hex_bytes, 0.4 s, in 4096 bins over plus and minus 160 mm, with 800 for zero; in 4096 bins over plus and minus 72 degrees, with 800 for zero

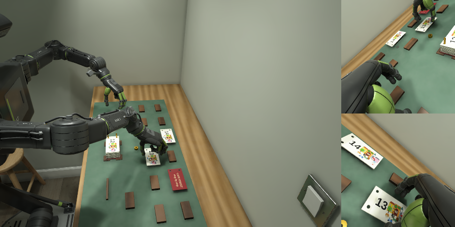R -37 716 813, 0 100 0, 98 0 19, 60, tips 15 9 124, 24 84 125, 6 84 125, -10 40 66, -21 39 59. L -256 663 1102, -6 98 -20, -96 0 27, 60, tips 15 -9 124, 24 -84 125, 6 -84 125, -10 -40 66, -21 -39 60. Base. Camera 1587, 3 53 84, 100 -6 0

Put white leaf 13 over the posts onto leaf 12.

8008028428008008006068008008008008008008008008008008008008008008007FD804800800800800609800800800800800800800800800800800800800800800800800800
